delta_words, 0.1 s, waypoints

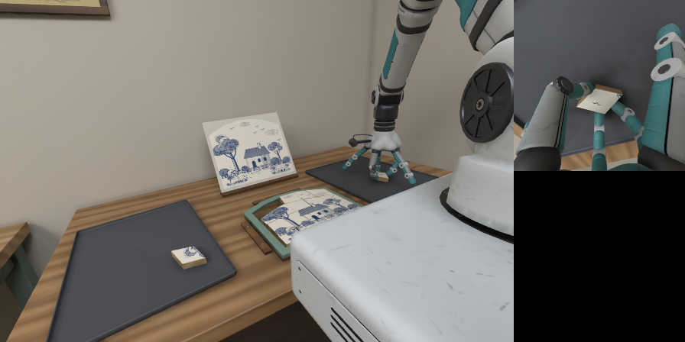R 390 316 755, 0 100 0, 78 0 63, 41, tips 0 -28 146, 107 -35 134, 17 23 146, -17 23 146, -110 -36 132. Base. Camera 341, -3 34 94, 100 9 0

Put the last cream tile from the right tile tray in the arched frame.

R left 6 up 27 near 3 tipaway 0 close 15t500506498i493502506m496494498r504495498l508503507 B500500500
